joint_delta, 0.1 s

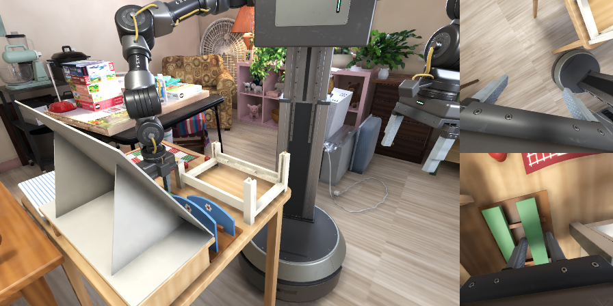R joints 72 37 -123 73 -44 -3 60, 505 -378 25, 0 0 -100, -94 35 0, 38. L joints 95 41 -118 115 -56 -7 97, 473 244 231, 8 -15 -99, -89 -45 0, 110. Torso joints 828. Base. Camera 1055 44 491, -84 -29 -46, -31 95 -3

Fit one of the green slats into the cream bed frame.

R500500500500500500500462 B500500500
